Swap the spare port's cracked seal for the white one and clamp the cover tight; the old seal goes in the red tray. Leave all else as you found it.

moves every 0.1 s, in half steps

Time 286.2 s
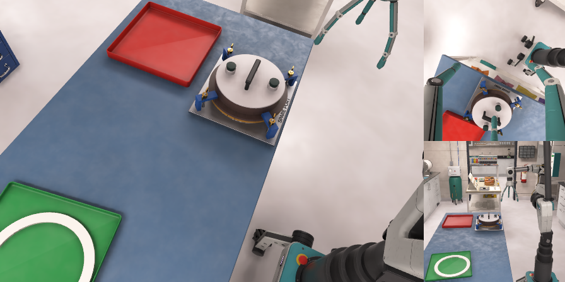C558 R606634415500600500459500409175t500404700i583548700m417548700e693558394

R501498497
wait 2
R504500500499502503500
R507500501499506503500e514520507
R511502506498508505500e521528508
R514504507496510506500e524534509
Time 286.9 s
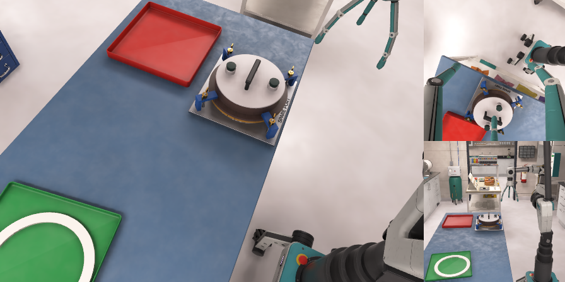C558 R607634416498600499456498410175t500404700i583548700m417548700e695560394

R518508510494512507500e528540509
R519512509493514508500e529546511
R520516511493514508500e533554514
R518518512491516509500e533560516
R518522512491516509500e532568518
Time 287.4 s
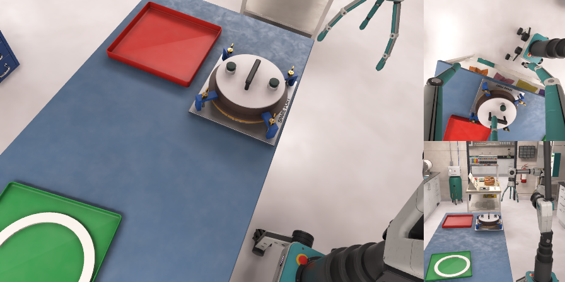C558 R610637418493600494448491415175t500404700i583548700m417548700e701568396

R516526510489518509500e531574521
R514530511487518510500e530582524
R510534508484516509500e525586526
R505538506484516509500e519590529
R498542505484514509500e512592532
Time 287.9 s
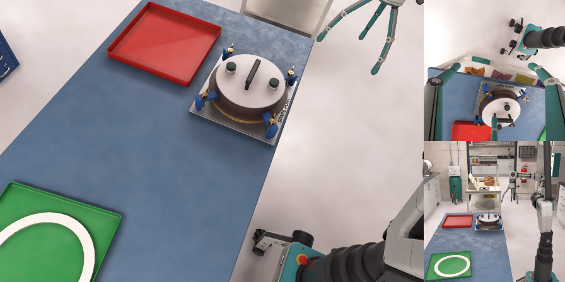C558 R612644420485598486440479423175t500404700i583548700m417548700e706583400

R490542502484514507500e507592534
R484542498484512507500e497592537
R477542497485510505500e489594540
R469542494486508504500e480588539
R464540492486506502500e471586544
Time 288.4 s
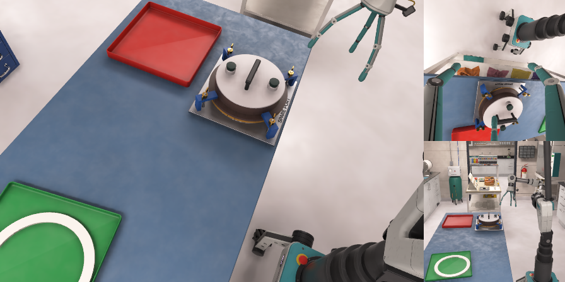C558 R608653420479595477435469430175t500404700i583548700m417548700e706601407

R458536490487506501500e464578542
R454532490488504499500e454568545
R451526489492502497500e450560544
R447522489494500496500e444552545
R445516490498500495500e441542544
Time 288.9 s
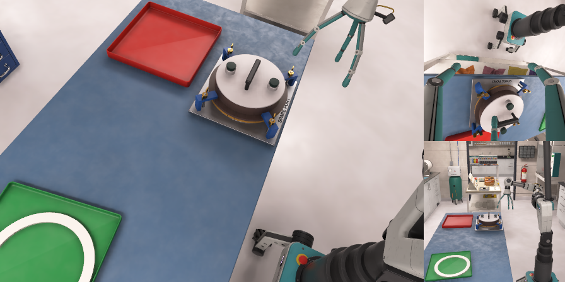C558 R600658418479593471434465434175t500404700i583548700m417548700e697615416

R447510489499500494500e438530543
R448504491502500490500
R448498492505500491500
R452494495508500490500
R455490498510502489500
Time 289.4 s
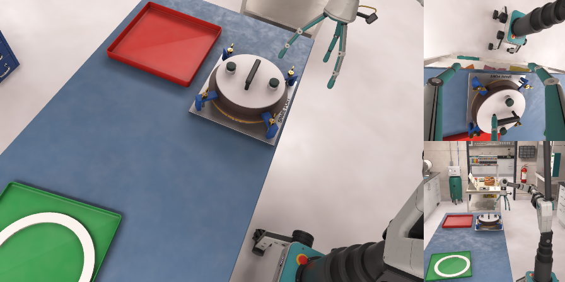C558 R589660417485595472432470433175t500404700i583548700m417548700e684617424

R461486502512502488500
R465482505513504490500e446490522
R470478507515504489500
R474474510516506491500
R479472512517506490500e459480516
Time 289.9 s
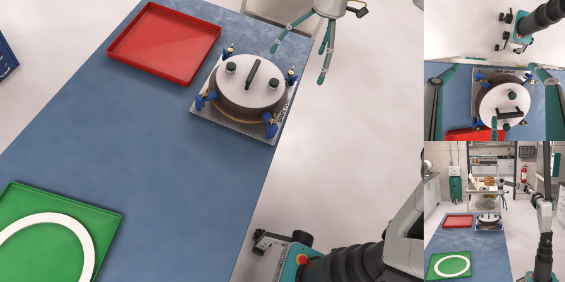C558 R582657420492598481428482433175t500404700i583548700m417548700e673615429

R483472512517508490500e466478513
R486470513518508492500
R490472516516508493500
R492472517515508493500
R496474515513508494500
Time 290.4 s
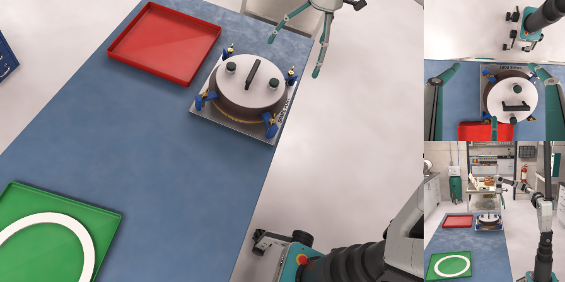C558 R580652424497600492424493436175t500404700i583548700m417548700e666611431

R499476512513508494500
R500478509511506495500
R501480508509506496500
R501484506507504497500
R502488504505504498500
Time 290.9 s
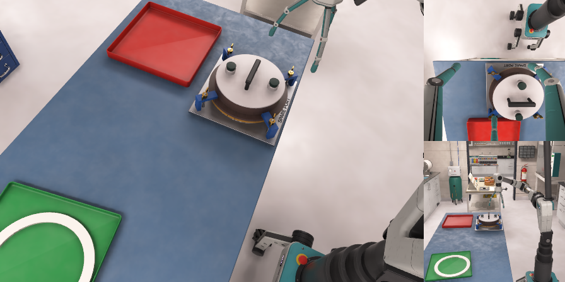C558 R580649427500600499421499439175t500404700i583548700m417548700e663609432

hold
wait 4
R500496496
R502494495
hold
hold
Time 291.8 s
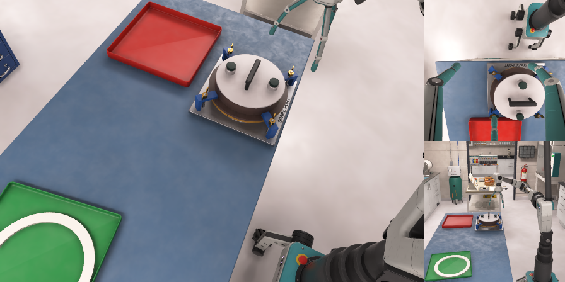C558 R580648427500600500420500439175t500404700i583548700m417548700e662609432

hold
hold
R500502496t500505500i495497500m505497500
R500504496t500511500i491495500m509495500
R500508496t500512500i490494500m510494500
R501510497t500511500i491495500m509495500
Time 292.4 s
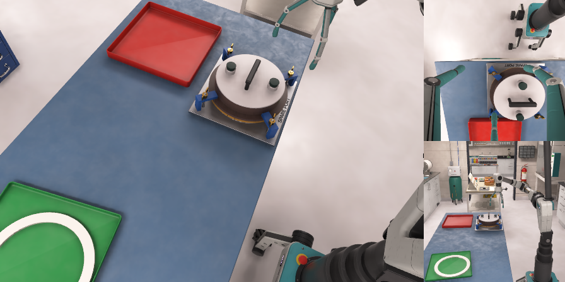C558 R580649427500600500420500439154t500416700i573542700m427542700e662609432

R501512497t500511500i490495500m510495500
R501512497t500511500i491495500m509495500
R501512497t500511500i491494500m509494500
R501514497t500511500i491494500m509494500
R501516497t500511500i490494500m510494500
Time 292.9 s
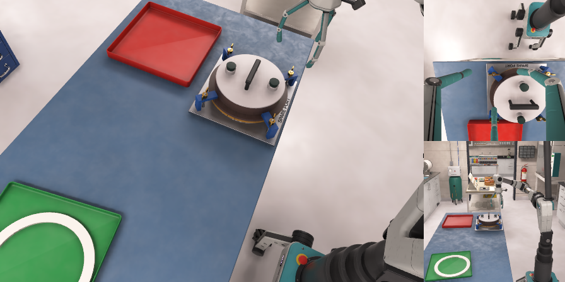C558 R580652427500600500420500439118t500435700i557533700m443533700e663610432

R501516497t500511500i490495500m510495500
R501518497t500511500i490495500m510495500
R500518496t500511500i490494500m510494500
R500520496t500512500i490494500m510494500
R500518496t500512500i490494500m510494500
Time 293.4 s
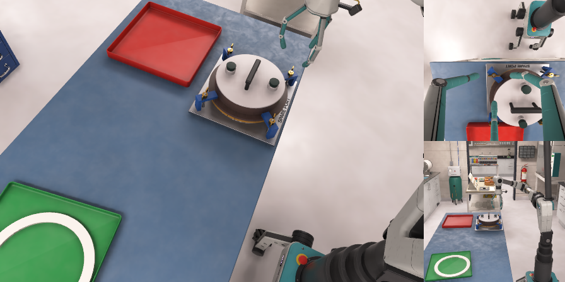C558 R580656427500600500420500439081t500454700i541524700m459524700e664611431

R501518497t500512500i490494500m510494500
R503516497t500512500i489494500m511494500
R503516497t500512500i489494500m511494500
R501514497t500513500i489494500m511494500
R501514497t500506500i490494500m510494500
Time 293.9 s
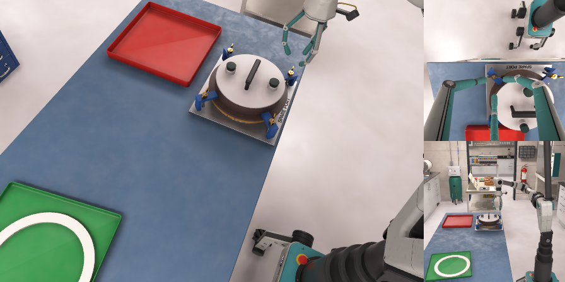C558 R580660427500600500421500439041t500475700i524514700m476514700e665611431

R501512497t500505500i495497500m505497500
R501512497t500504499i496498499m504498499
R501512497t500512497i489493496m511493496
R501512497t500501500i499499500m501499500
R500514496t500496501
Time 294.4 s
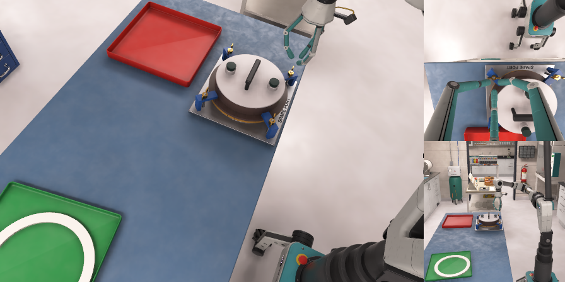C558 R580663427500600500420500439024t500482699i516509698m484509698e666612431

hold
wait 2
R501498497
hold
hold
R505528498500492500500
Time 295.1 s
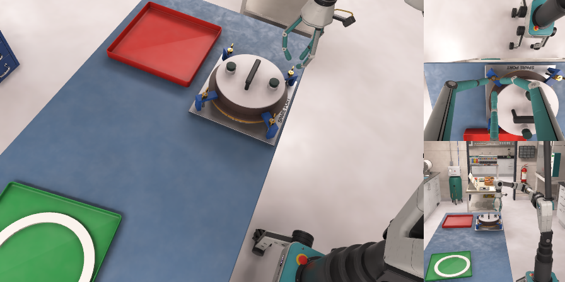C558 R580664427500600500421500439031t500478699i519511700m481511700e666612431

R511554495500484500500
R511564495
R509554496
R503538497501496502500
R500528496501490502500
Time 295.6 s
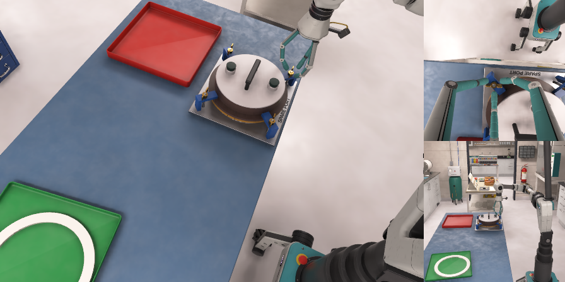C558 R582674426500600500425500434031t500478699i519511700m481511700e669614430

R496516495501452502500
R491508495500408500500
R492500497500370500500
R497498497500352500500
R499496498501346502500t500501500
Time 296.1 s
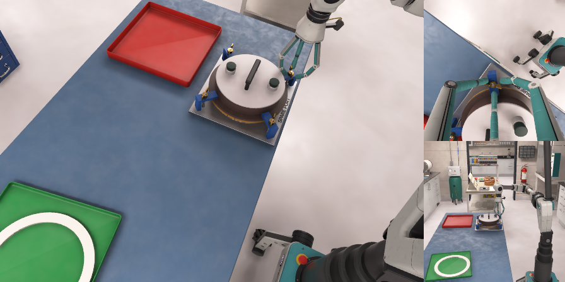C558 R581676426500600499483500401032t500477700i519511700m481511700e669614430

R501498497501342502500
R501496497501342502500
R501494497500350500500
R501470497500390500500t500502500
R507450501500430500500
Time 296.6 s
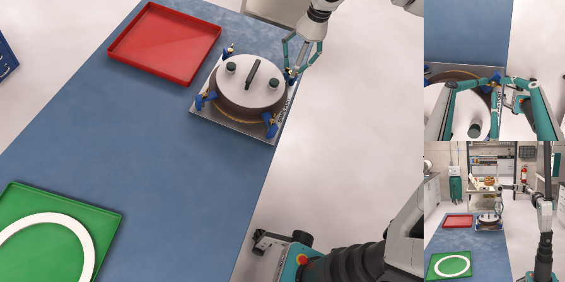C558 R581675427500600499570499429031t500477700i519511700m481511700e669614430

R534454522501442502500
R561476543501434502500
R560516541500436500500t500499500
R537544525500450500500
R509564505502470499500
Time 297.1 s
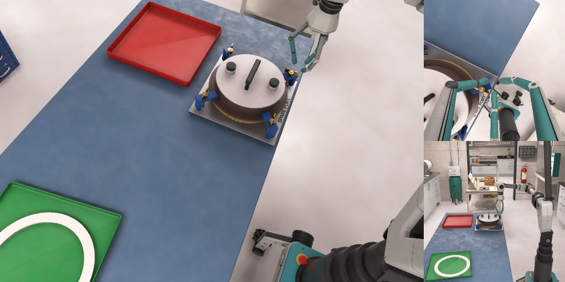C558 R589674432500600499591500459031t500478700i519511700m481511700e677614427

R497570493502494499500
R500554476502540499500e507510497
R506534460500588500500
R506514449500626500500
R501502449500644500500
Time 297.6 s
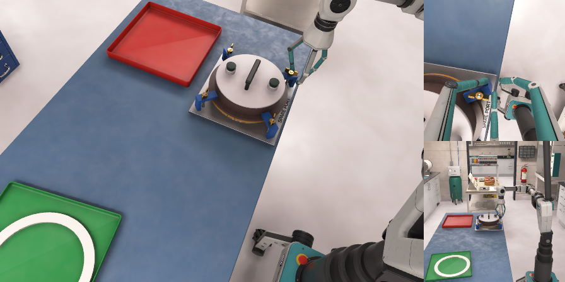C558 R589683427500600500567500426031t500478700i519511700m481511700e678615427

R493498450500650500500
R485498456500648500500
R482498460500624500500
R482494464500592500500
R496482476500554500500
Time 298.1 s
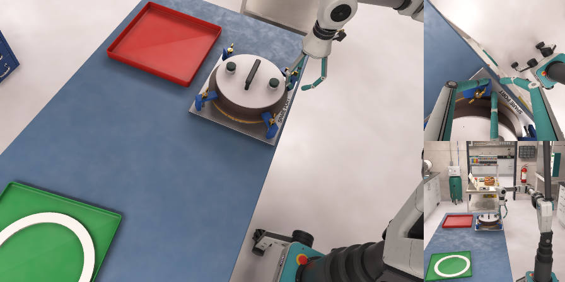C558 R586683420500600500489500401031t500478700i519511700m481511700e675615428

R505464487500528500500
R510438493
R503420503500506500500
R479424527500512500500e475490509
R449442558500524500500e447488519
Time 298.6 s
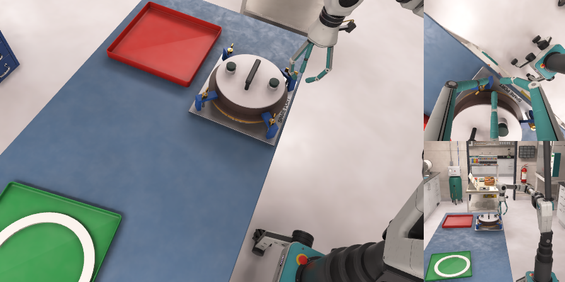C558 R586672421500600500479500402031t500478700i519511700m481511700e674615429

R416464586500540500500
R389482600500550500500
R369490598500556500500
R354494590500560500500e359480524
R344494572502560499500e351464514
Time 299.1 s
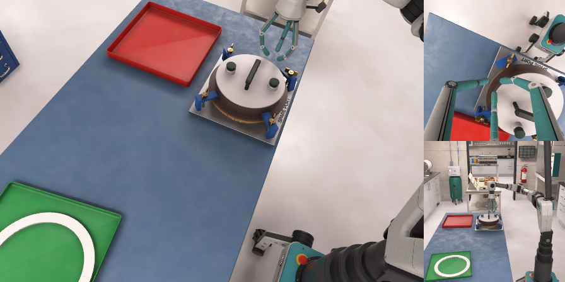C558 R563669439501600498448499415031t500478700i519511700m481511700e653614434

R338492560504560500500e344456504
R340488543504554500500e346466494
R358494526505546502500e361478488
R395506514503534503500
R431516507503522503500
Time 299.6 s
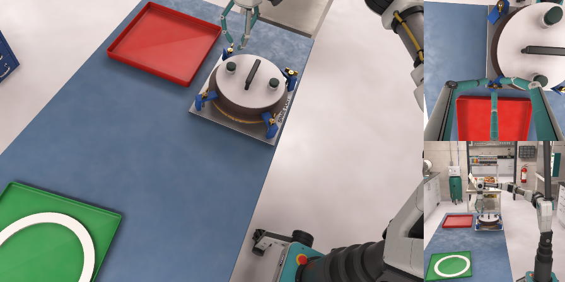C558 R535669446501600499423500436031t500478700i519511700m481511700e624607433

R466516502
hold
R495504498501502502500
hold
hold
hold
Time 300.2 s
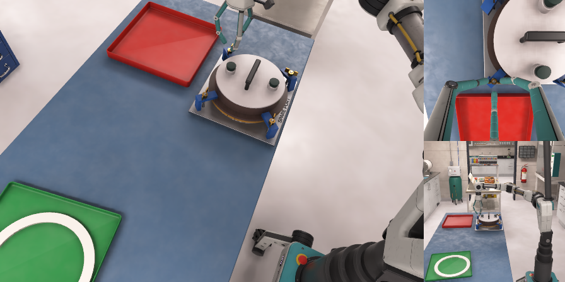C558 R532671447500600500421500439031t500478700i519511700m481511700e620608432

R506506493
R509516491
R509526491
R505528496500492500500
R497520497500454500500
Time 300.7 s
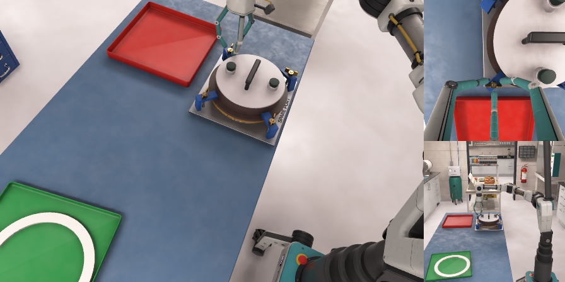C558 R533674446500600500421500438031t500478700i519511700m481511700e622609433

R492510497500410500500
R492502497500374500500
R497498497500358500500
R501498497501352502500
R501498497501350502500e500498500
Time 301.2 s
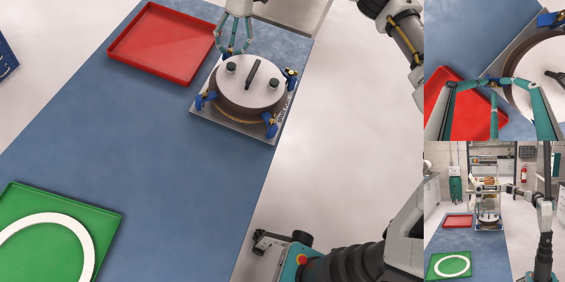C558 R532676446500600499494499400031t500477700i519511700m481511700e620611433

R501498497501348502500
R501496497500348500500
R501496497500346500500t500501499
R501492497500358500500
R503470497501416502500
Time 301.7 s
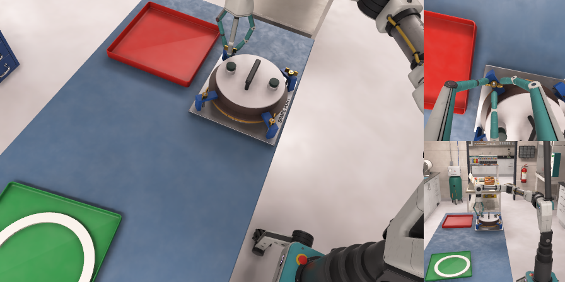C558 R533676447500600499581499441031t500478699i519511700m481511700e621610433

R496450502501482502500
R475452531501536502500t500501500
R453476561500558500500
R456518559501554497500t500500501
R474546534502542499500
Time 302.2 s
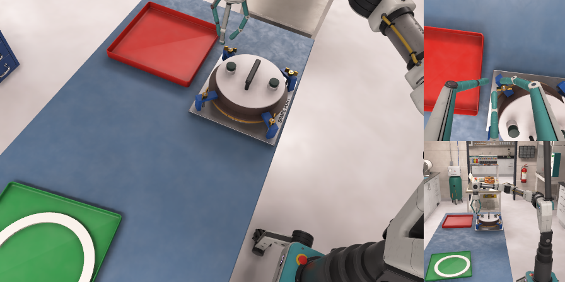C558 R526672454500600499568499427031t500478700i519511700m481511700e613608431

R496564506502526499500
R510566493503522501500
R525554497501550502500
R538536502501592502500e538512511
R549514502500626500500
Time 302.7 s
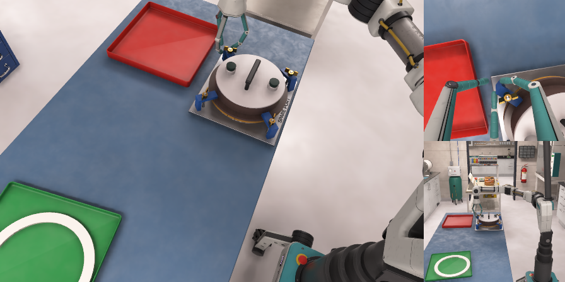C558 R530683455500600500539500408031t500478700i519511700m481511700e616613432

R551502497500644500500
R545500488500650500500
R542498481500648500500
R539498478500622500500
R535494480500592500500
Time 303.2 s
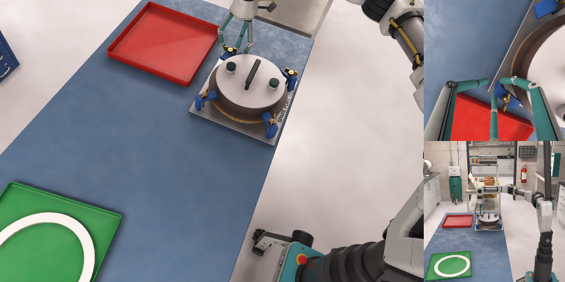C558 R538684453500600501449500414031t500478700i519511700m480511700e625613434

R522482490499554498500
R512468501
R502468505
hold
hold
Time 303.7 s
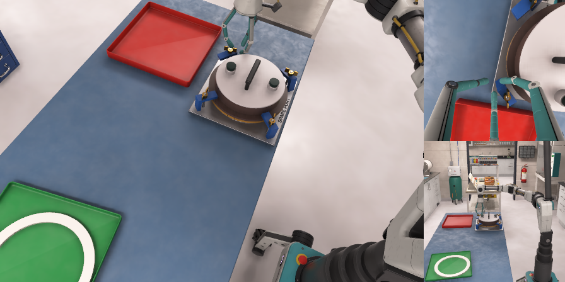C558 R540680453501600500435500424031t500478700i519511700m481511700e627612434

hold
hold
R501464497
R498436495501494502500
R477426478501462502500
R454442457500422500500e457478491
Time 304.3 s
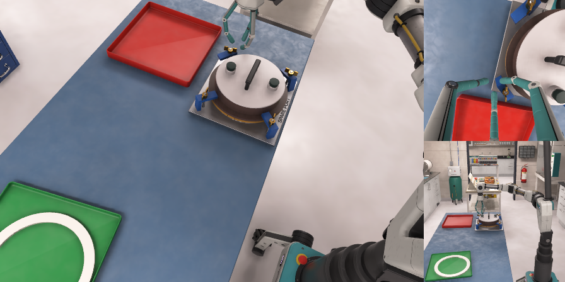C558 R539673453500600500438500421031t500478700i519511700m481511700e626610434

R435466437500384500500e438484488
R425482426500364500500e428490486
R426490417500354500500e434496484
R429492411500350500500e437496482
R436494406500348500500
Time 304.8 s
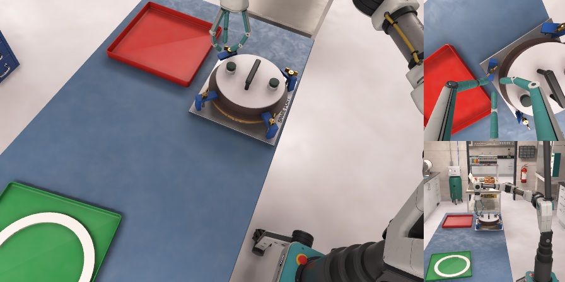C558 R526669440500600500519500402031t500478700i519511700m481511700e614607431

R442496401500348500500
R450496398501348502500
R456496393501350502500
R463494389501350502500
R470494384500350500500
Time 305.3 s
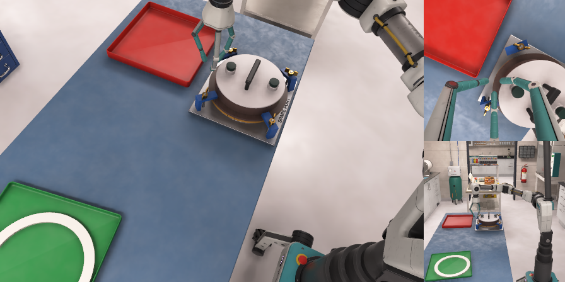C558 R516668420500600500594500465031t500478700i519511700m481511700e604607427

R477494381500350500500
R483498385499358498500e464498483
R489508406498386501500
R494518433498420501500
R498516461498456501500
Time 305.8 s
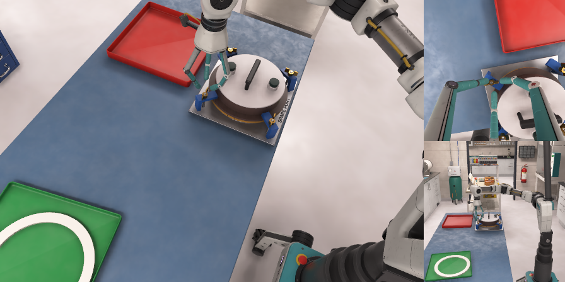C558 R512669400500600500587500549031t500478700i519511700m481511700e597607424

hold
R501502493
R501500497500498500500
hold
R501498497
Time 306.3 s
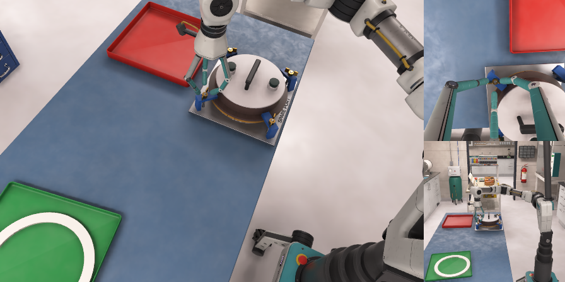C558 R512671398500600500582500557031t500478700i519511700m481511700e597608424

R501498497
R499506498500498500500
R496518500500496500500
R496526500
R497528499500488500500
R505520498500452500500
